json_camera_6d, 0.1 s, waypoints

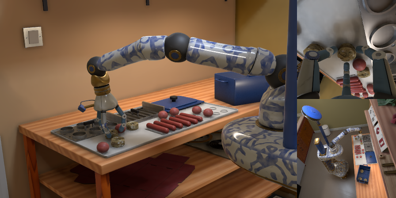R -140 120 1478, 19 95 26, 20 -29 93, 54, tips 0 -35 147, 31 17 147, -30 18 147. Base. Camera 505, -4 -97 -25
{"arm": {"position": [-0.140, 0.120, 1.478], "rotation": [-0.962, 0.121, 0.246, 0.202, -0.295, 0.934], "gripper": 0.054, "thumb": [0.000, -0.035, 0.147], "index": [0.031, 0.017, 0.147], "middle": [-0.030, 0.018, 0.147]}, "base": [0.000, 0.000, 0.000]}

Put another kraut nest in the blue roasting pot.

{"arm": {"position": [-0.141, 0.124, 1.479], "rotation": [-0.963, 0.116, 0.245, 0.203, -0.292, 0.935], "gripper": 0.049, "thumb": [0.000, -0.032, 0.147], "index": [0.028, 0.015, 0.147], "middle": [-0.027, 0.016, 0.147]}, "base": [0.000, 0.000, 0.000]}
